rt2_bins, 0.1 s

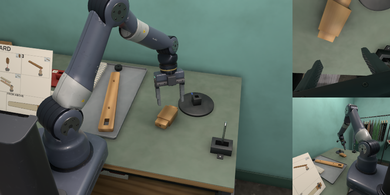R 396 -285 140, -27 -14 -95, 46 -89 0, 82. Base. Camera -606 -467 1008, 74 21 -64, 25 -97 -2

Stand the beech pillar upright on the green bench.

0 134 130 120 126 134 104 64 128 128 128
